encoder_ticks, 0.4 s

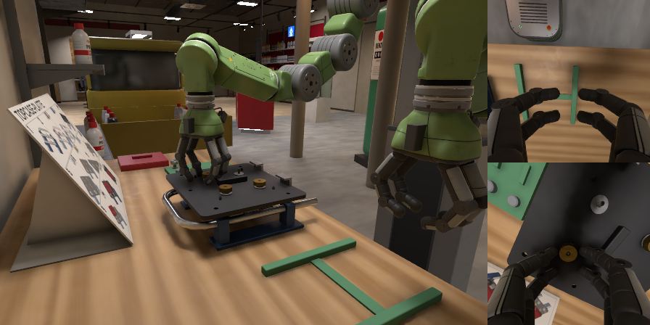R joints -12 26 24 57 129 136 17, 597 -90 83, 0 0 -100, -56 83 0, 32, tips 19 -24 146, 18 24 147, -18 23 146, -18 -24 147. L joints 18 -23 66 73 68 -157 -39, 433 311 113, 0 0 -100, -1 100 0, 24, tips 18 20 131, 18 -20 131, -18 -20 131, -18 20 130. Torso joints 790. Base. Camera 818 536 302, -44 -85 -28, -89 46 0
1914,2339,2324,2699,3512,3600,2237,32,19,-24,146,18,24,147,-18,23,146,-18,-24,147,2250,1792,2801,2875,2820,261,1601,24,18,20,131,18,-20,131,-18,-20,131,-18,20,130,790,0,0,2048

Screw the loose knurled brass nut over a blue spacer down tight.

1914,2344,2320,2696,3513,3599,2245,21,19,-18,146,18,19,147,-18,18,146,-18,-19,147,2250,1792,2801,2875,2820,261,1601,24,18,21,130,18,-20,131,-18,-21,130,-18,21,130,790,0,0,2048
